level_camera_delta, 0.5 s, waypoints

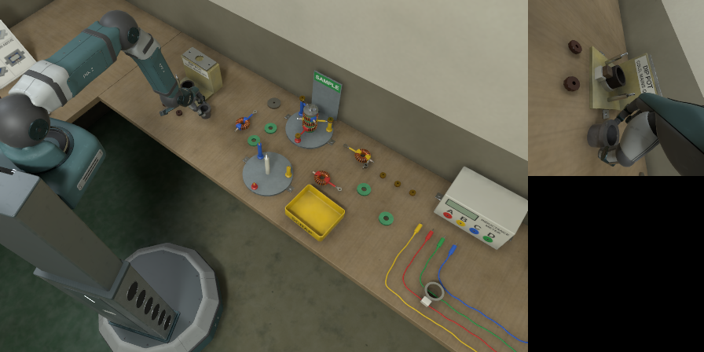R -293 1234 1076, 41 91 1, -2 0 100, 28, tips 15 17 124, 16 75 125, 6 45 63. Base. Camera 1279, -4 85 52, 100 5 0

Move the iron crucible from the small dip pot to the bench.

R500500500500500500519t500488500i500514500m500498507 B500500500
